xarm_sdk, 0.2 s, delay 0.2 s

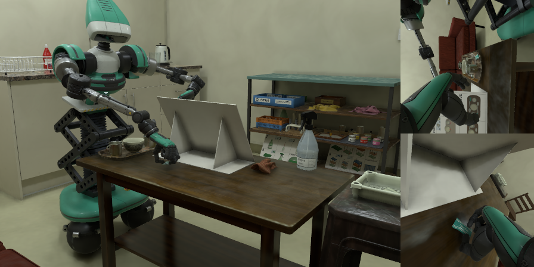R 760 -208 632, 9 -15 -98, 87 49 1, 8, tips 17 30 106, 18 62 107, 6 45 66, -10 41 59, -22 40 53. L 530 166 761, 56 -37 -74, 56 83 0, 70, tips 15 -4 125, 24 -89 126, 6 -89 126, -10 -40 66, -22 -39 59. Base. Camera 1784 -1238 1092, -62 75 -22, 77 63 0
right.set_servo_cartesian([760.0, -208.5, 631.9, 179.4, 10.0, 119.1])
right.set_gripper_position(73)
right.move_thumb(17.4, 30.1, 105.9)
right.move_index(17.9, 61.8, 107.3)
right.move_middle(6.3, 44.7, 65.8)
right.move_ring(-9.9, 41.2, 58.5)
right.move_little(-21.6, 40.4, 53.0)
left.set_servo_cartesian([529.5, 166.3, 761.3, 179.7, 42.0, 145.7])
left.set_gripper_position(621)
left.move_thumb(14.8, -4.2, 124.6)
left.move_index(23.9, -89.4, 125.5)
left.move_middle(6.2, -89.2, 125.7)
left.move_ring(-9.9, -40.3, 65.9)
left.move_little(-21.6, -39.3, 59.2)
base.move(0.0, 0.0, 0.0)

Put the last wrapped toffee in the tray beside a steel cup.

right.set_servo_cartesian([686.2, -224.2, 661.2, 178.3, 2.8, 113.3])
right.set_gripper_position(55)
right.move_thumb(17.4, 31.1, 105.1)
right.move_index(19.0, 58.2, 106.0)
right.move_middle(6.4, 44.8, 65.7)
right.move_ring(-9.9, 42.2, 58.5)
right.move_little(-21.3, 40.5, 52.8)
left.set_servo_cartesian([529.2, 166.2, 761.4, 179.7, 42.0, 145.7])
left.set_gripper_position(623)
left.move_thumb(14.8, -4.5, 124.6)
left.move_index(23.9, -89.6, 125.5)
left.move_middle(6.2, -89.4, 125.7)
left.move_ring(-10.0, -40.1, 65.4)
left.move_little(-21.4, -39.4, 59.2)
